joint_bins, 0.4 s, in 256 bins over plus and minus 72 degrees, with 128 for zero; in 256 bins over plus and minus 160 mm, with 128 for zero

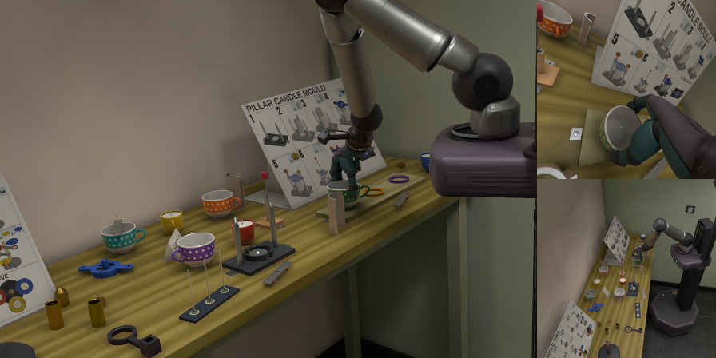R joints -12 52 -39 129 -12 -24 56, 409 -198 65, 0 0 -100, 63 -77 0, 74, tips 15 2 124, 24 92 125, 6 90 125, -10 42 56, -22 41 51. Torso joints 796. Base. Camera -2 1327 590, 36 -89 -29, -93 -35 -10

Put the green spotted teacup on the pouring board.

128 128 128 128 128 128 128 255 128 115 127 127 138 127 128 144 128 128 127 130 127 128 131 128 128 128 128
